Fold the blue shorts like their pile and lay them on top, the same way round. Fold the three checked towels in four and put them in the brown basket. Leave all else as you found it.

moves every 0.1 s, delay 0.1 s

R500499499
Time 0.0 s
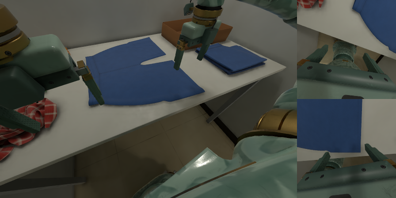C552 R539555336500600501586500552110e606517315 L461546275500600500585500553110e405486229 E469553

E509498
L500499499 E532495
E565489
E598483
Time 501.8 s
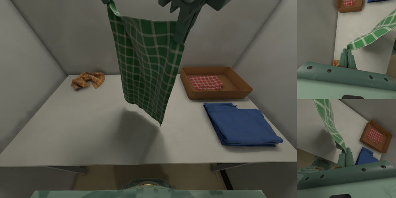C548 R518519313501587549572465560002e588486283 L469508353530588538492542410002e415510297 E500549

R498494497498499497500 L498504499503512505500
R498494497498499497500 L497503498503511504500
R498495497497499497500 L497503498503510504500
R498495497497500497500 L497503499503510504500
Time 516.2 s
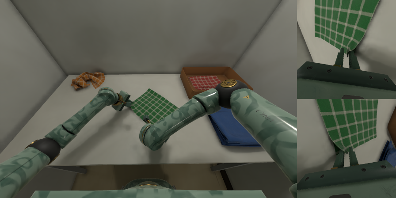C548 R523632310534582547556443560016e566557306 L469633355538582544447558438016e409596271 E500549

R499499499 L499498498
R494496493 L494495494
R490493487500499500503 L489491489499500501503
R491489486499498501500 L490488487498498501500e491498494
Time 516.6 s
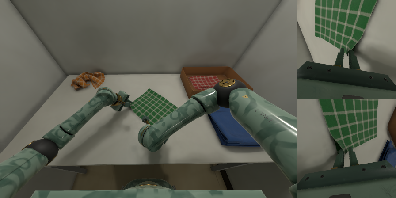C548 R521631308534582547556443560016e564557306 L468632353537582544447558438016e407596270 E500549

R495485489498497502505e501493501 L495484487498496502503
R498481491497496503500 L499480488497494503500
R499478492497495504503 L500477488496493503503
R499479494496494504500 L500479487495491503500
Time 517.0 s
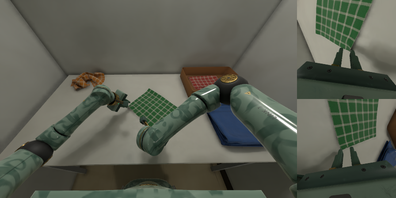C548 R519625303528584546554447565026e563553307 L466625348532584543450554432026e404594269 E500549

R500483497496492503500 L500483486495490502500
R503487501496489503500 L503486487495488501500
R506489504495487502500 L507489487494487501500
R510490507495485502500 L511489486494486501500
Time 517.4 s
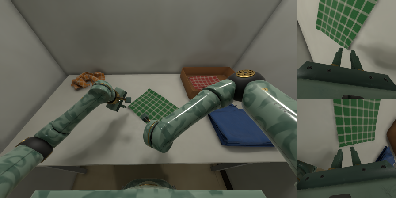C548 R520618303518588543547454575025e571550308 L467618342523588541461547421026e404592272 E500549

R514490511495484503500e547508486 L514490486494486500503
R519491514495483503500e553509481 L518491486493485500500e520500513
R523492516495483502500e553505477 L522491486492484500500
R526492518494482502500 L524492486493483500500
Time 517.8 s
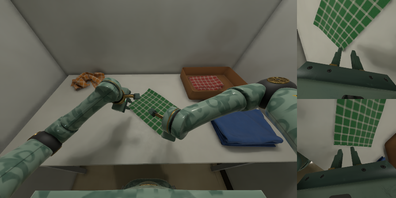C548 R526614308505592539529461588025e590552302 L474614336515592537479539411029e410592277 E500549

R526493519494481503503 L525493486493483500500
R525494520494481503500 L527494485493483500500
R524496519494481502500 L527496484493483499503
R521497519495481502500 L526498484493483499500
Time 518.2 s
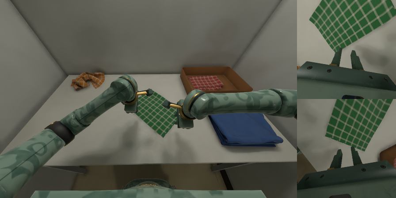C548 R537611316493595529505471596028e610552291 L484611331506595531502530405029e420589285 E500549

R517499517495482502500 L525499483493483499500
R514500516495482500500 L524500483494483499500e516481517
R512502515496482498500 L523501484495483498500e515483514
R511503515497482497500 L523503484495484497500
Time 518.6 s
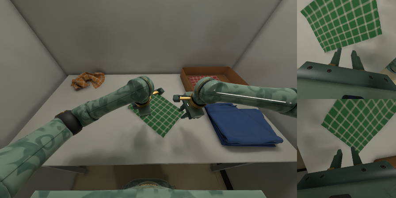C548 R544611324485597518480479596028e618551284 L495611324501597523527522406032e428582292 E500549

R510504515497483497500 L523504484496485497500
R510505514497484498500 L523505484496485498500
R509505514497484498500 L522506485496486498500
R508506513497485498500 L521506486496487498500
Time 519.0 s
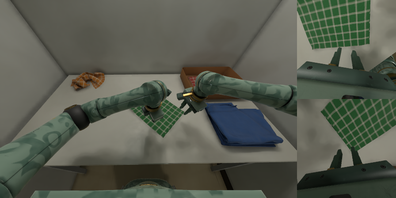C548 R549613330485598510456485589028e617551285 L505613318499598517548516414032e436579296 E500549

R506506513498486498500 L520506486497488498500e518503499
R505507512498487498500 L519507487497489498500
R505507512498488498500 L519508487497489498500
R505507511498489498500 L518507488497489498500
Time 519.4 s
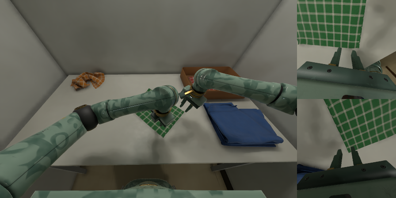C548 R551616335487599503438490578028e614552287 L514616312499599513563510423032e444579296 E500549

R504507510498489498500 L517507489498490498500
R503507510498490498500 L516508489498491498500
R502507510498491499500 L515508490498492499500
R502504506499494499500 L509504494498495499500
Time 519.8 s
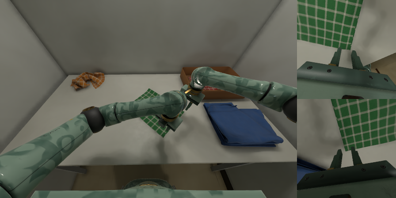C548 R553619340490599497427494568028e610554291 L521620308500600509574506433032e450580294 E500549

L503501498
R500499500501500500500
hold
hold
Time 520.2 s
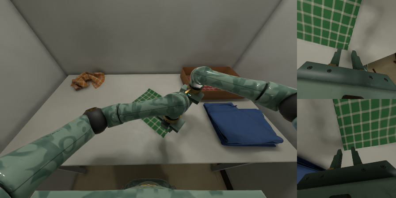C548 R554620341490599496424495565028e608555292 L523621307500600508576505435032e453580294 E500549

R501505499 L499504498
R501510497 L498509497e499509493
R501513497501500499500 L498514496e499512492
R501515497 L498515497e499511492
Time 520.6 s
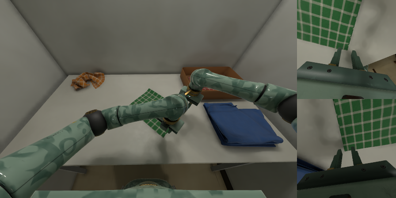C548 R554623341490599497424495565028e608556291 L523623306500600508576505435032e452582293 E500549

R501517497 L498517497500499501500e499511492
R501518497 L498518498
R501518498501500499500 L499519498
R500516499 L499516499499500500500
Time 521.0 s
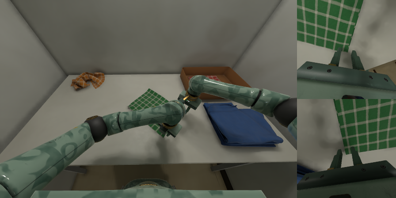C548 R554630340491600497424495565028e608560290 L522631305499600508577506436032e452587289 E500549

R500514499501500499500 L499514499499500501500
R500511499501500499500 L500512499
R499506500 L501506499
R499502500501500500500 L500502500500500500500
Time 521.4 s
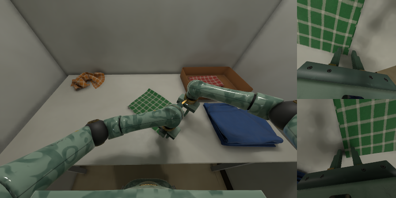C548 R555636340493600499424495565028e607563290 L522637305498600507576506436032e452590287 E500549

hold
hold
hold
R500501499 L500500500
R500502499 L500502500
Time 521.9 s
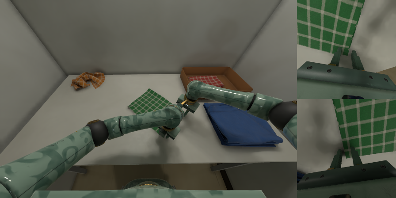C548 R554636340493600499424495565028e607563290 L522637305498600507576506436032e452590287 E500549

R500502500 L500503499
R499502500 L500503499
R500503499 L500502500
R500503499 L500503500
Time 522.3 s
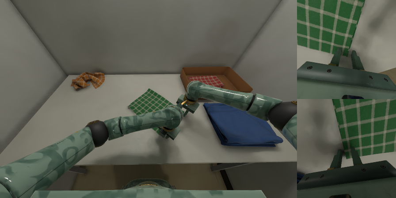C548 R554637340493600500424494565028e607564290 L522638305498600507576506436032e452590286 E500549

hold
R500503499499500500497 L499503500499500500497
R499503500 L499503501
R499503500500500500496 L499503501500500500497
R499503500 L498502501
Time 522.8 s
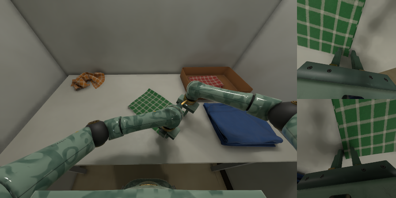C548 R554637340492600500424494565025e606564290 L522638305498600506576506435029e453590287 E500549

R499502500499501500497 L498502501500500500496
R498503501 L498502502
R498503501499500500497 L497503502499500499497
L497502502
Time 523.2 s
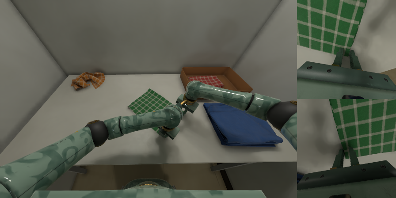C548 R554637341492600500424494565019e606564290 L521638306498600507576506435022e452590287 E500549

R499502501500500500496 L498502502500500500496
R498502501 L498503502
R498503501500500500495 L497503502500500500496
R498502501 L497502502
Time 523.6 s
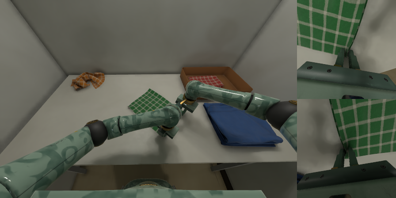C548 R553637341492600500424494565015e605564291 L520638306498600507576505435015e451590287 E500549

R498502501499500500497 L497502502500500500497
R498503501 L497503502
R499503501500500500497 L497503502500499500497
R499503501 L497503502
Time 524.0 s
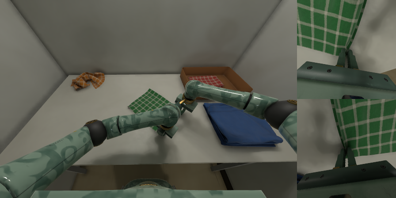C548 R552637342492600500424494565009e605564291 L520638307499600507576505435009e450590287 E500549

R499503502 L497502502
L497502502
R499502501 L498503502
R499502501499500500490
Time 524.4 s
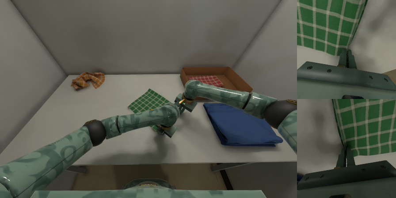C548 R552637342492600500424494565005e604564292 L519638307499600506576505436004e450590287 E500549

hold
R501504500
hold
R502503500 L499502501
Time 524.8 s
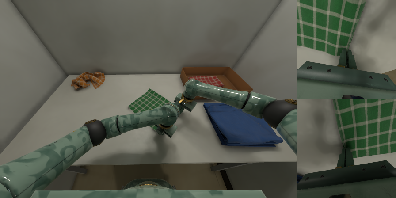C548 R551637342492600500424494565002e604564292 L519638308499600506576505436004e450590287 E500549

hold
L499503501
hold
hold
R502499499500500500510
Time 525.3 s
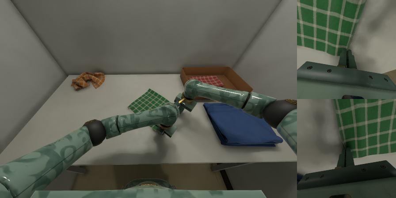C548 R551636343492600500424494565002e604564292 L519638308499600506576505436004e450590287 E500549

R504497498501500500517
R505496497501500501500
R504496496502500502508
R505497495502500503500
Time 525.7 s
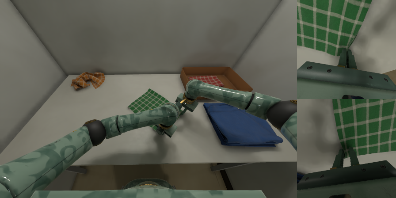C548 R553635341491600501424493565027e606563291 L519638308499600506576505436004e450590287 E500549

R505498495502500503504
R503500496502500502500
R501502497
R501505498501500500500
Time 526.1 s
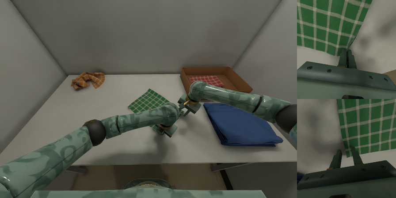C548 R554635340488599504425488565031e610563287 L519638308499600506576505436004e450590287 E500549

R501507499
R500505499501500499500
hold
hold
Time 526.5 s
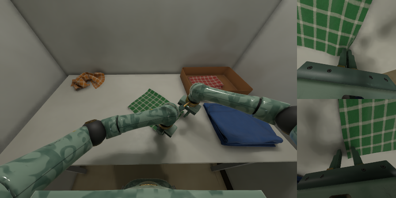C548 R555637339489599506424488564031e610564287 L519638308499600506576505436004e450590287 E500549

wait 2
R499502500500500501497
hold
R498502501500501500493
hold
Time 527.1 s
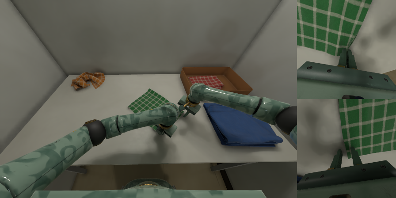C548 R555637339489599506425487564024e610564287 L519638308499600507576505436004e450590287 E500549

R497501502500500501496
hold
R498501502500500500496
R498501502500500500500
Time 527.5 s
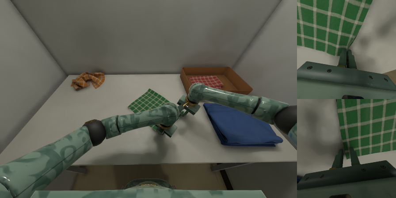C548 R554637340488599506425487565017e610564287 L519638308499600506576505436004e450590287 E500549

R497501502500500500496
R497501502
R498500502500500501497
R498501502
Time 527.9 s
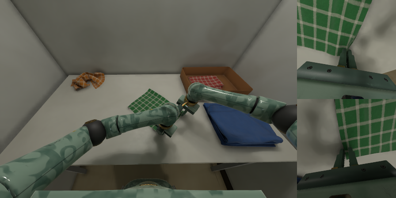C548 R553637340489599506425488565012e609565288 L519638308499600506576505436004e450590287 E500549

R498501501500500500497
R498501501
R499502501500500500497
R499501501
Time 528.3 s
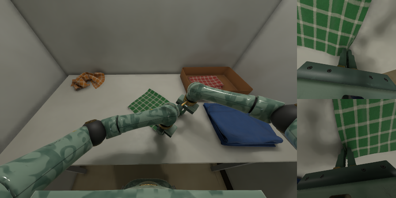C548 R552637341488599506425487565002e608565288 L519638308499600506576505436004e450590287 E500549

R499501501
R499502502
R499501502
R499501501
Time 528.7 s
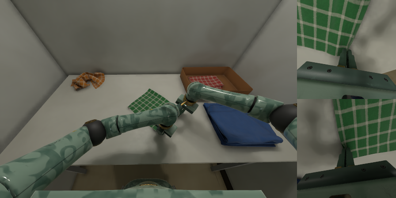C548 R552637342488599506425487565002e608565289 L519638308499600506576505436004e450590287 E500549

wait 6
R500502500
hold
hold
R500498499500500500510
R501497499499500500522
R501495499
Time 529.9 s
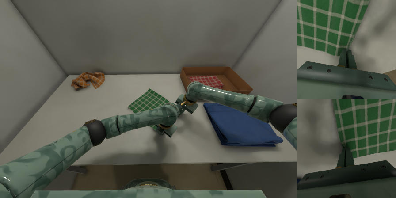C548 R552636341488599506425487565010e608565289 L519638308499600506576505436004e450590287 E500549

R500493498499500499512
R500493498
R500494499499499499503
R500498498499500499500
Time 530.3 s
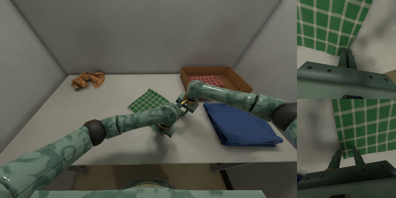C548 R552634341489599505425489565036e608563289 L519638308499600506576505436004e450590287 E500549

R499501498500500498500
R499504499500500498500
R499506499
R500507499500500499500
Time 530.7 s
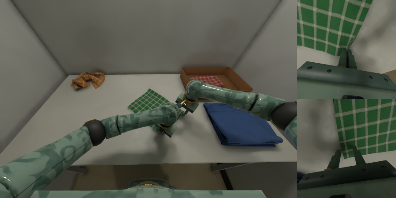C548 R552634340491600504424491565039e607563290 L519638308499600506576505436004e450590287 E500549

R500506500
hold
hold
R500500500
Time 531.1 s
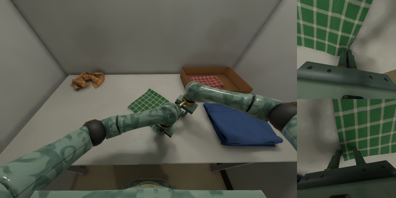C548 R552637340492600504424492565039e607564290 L519638308499600506576505436004e450590287 E500549

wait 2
R500501500
R500502500
R499503500
R499504500
hold
R500503500
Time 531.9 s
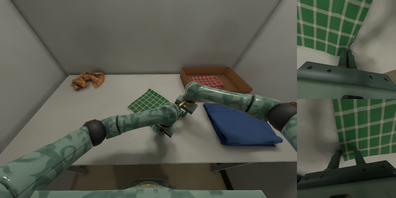C548 R552637340493600504424492565039e606564290 L519638308499600507576505436004e450590287 E500549

hold
R499503500500500501496
hold
R498503502500500501495
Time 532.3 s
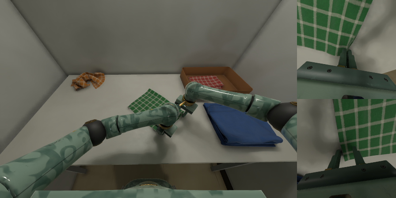C548 R552637340493600504424492565036e606564290 L519638308499600507576505436004e450590287 E500549

R497502503
R496502503501500501495
R496502503
R497502502501499501496
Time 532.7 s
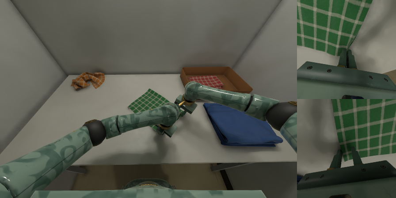C548 R552637340494600503424493565029e606564290 L519638308499600507576505436004e450590287 E500549

R496502503
R497502502500500501495
R497502503
R497502502501500501496
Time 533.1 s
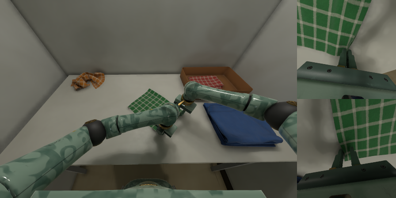C548 R551637341493600503424493565022e605565291 L519638308499600507576505436004e450590287 E500549

R497502503
R498502502500500501496
R498502502
R498502501500500500496
